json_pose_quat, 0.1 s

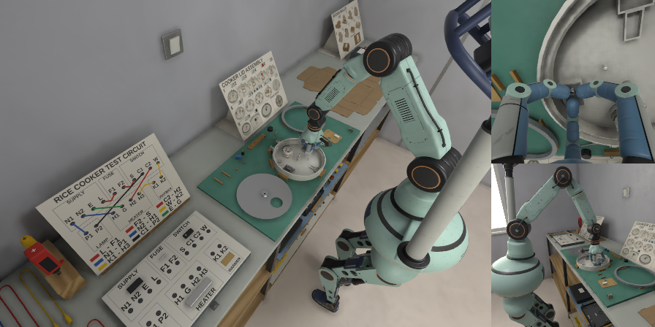R 420 -116 33, 1 -10 -99, 68 73 -7, 11, tips 0 -13 132, 12 6 132, -12 6 132. Base. Camera 99 831 967, 39 -54 -74, -79 -62 4
{"arm": {"position": [0.420, -0.116, 0.033], "rotation": [0.022, 0.364, 0.930, -0.046], "gripper": 0.011, "thumb": [0.000, -0.013, 0.132], "index": [0.012, 0.006, 0.132], "middle": [-0.012, 0.006, 0.132]}, "base": [0.000, 0.000, 0.000]}

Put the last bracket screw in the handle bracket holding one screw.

{"arm": {"position": [0.420, -0.116, 0.047], "gripper": 0.012, "thumb": [0.000, -0.014, 0.133], "middle": [-0.012, 0.007, 0.133]}}
